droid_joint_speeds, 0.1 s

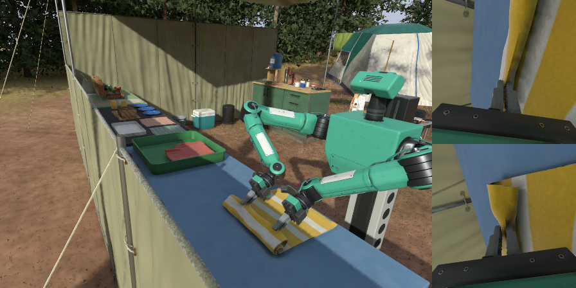R joints 104 31 -126 116 -156 67 23, 660 -134 48, 84 0 -55, -55 1 -84, 9. L joints 106 19 -127 112 30 -70 29, 658 62 52, 84 1 -53, -53 1 -84, 4. Torso joints 504. Base. Camera 1278 626 670, -49 -80 -34, -86 51 3

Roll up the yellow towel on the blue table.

[-0.03, 0.01, -0.01, 0.03, -0.05, 0.03, 0.03, 1.00, -0.04, -0.01, -0.01, 0.03, -0.04, -0.04, 0.04, 0.98, 0.000, 0.000, 0.000, 0.00]
